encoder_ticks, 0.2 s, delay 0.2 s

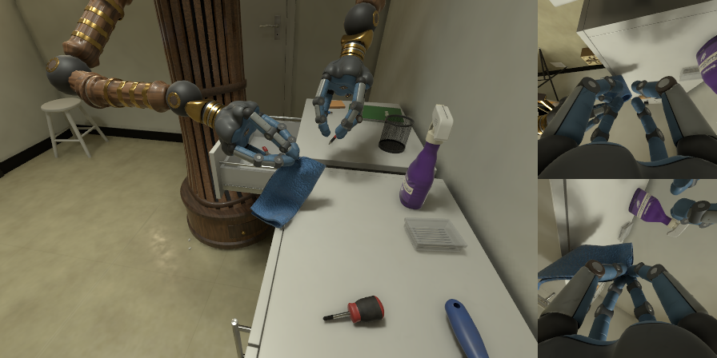R joints 73 49 -100 106 34 -20 31, 806 -197 933, 82 48 -30, 40 -11 91, 1, tips 0 -15 178, 11 4 178, -2 6 182, -13 0 179. L joints 27 100 -123 97 81 -17 -23, 779 -39 940, 35 -54 -77, 30 84 -45, 28, tips 0 24 179, 24 0 179, 0 -24 179, -24 0 179. Torso joints 352. Camera 1188 -504 1223, -67 45 -59, 56 83 -1
2883,2600,906,3250,2439,1816,2400,1,0,-15,178,11,4,178,-2,6,182,-13,0,179,2354,3184,648,3150,2964,1853,1782,28,0,24,179,24,0,179,0,-24,179,-24,0,179,352

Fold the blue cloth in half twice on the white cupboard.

2877,2611,863,3268,2358,1800,2360,0,0,15,157,-31,0,142,0,-44,140,31,0,142,2354,3184,648,3150,2963,1852,1783,28,0,24,178,24,0,179,0,-24,180,-24,0,179,352
